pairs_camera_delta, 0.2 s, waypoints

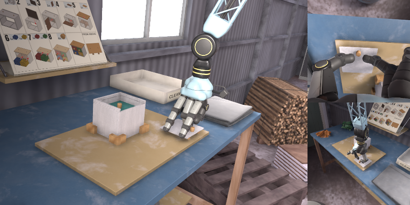R 138 77 1008, -10 94 33, -59 21 -78, 20, tips 0 -23 158, 30 124 157, 0 20 160, -30 124 157. Camera 1246, 10 -94 -33

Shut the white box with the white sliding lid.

position x=-2 y=+11 z=+4 rotation rx=-0.5 ry=+0.0 rz=-0.1 grip=+5 thumb thumb_x=+0 thumb_y=-3 thumb_z=+0 index index_x=+0 index_y=+0 index_z=+0 middle middle_x=+0 middle_y=+3 middle_z=+0 ring ring_x=+0 ring_y=+0 ring_z=+1
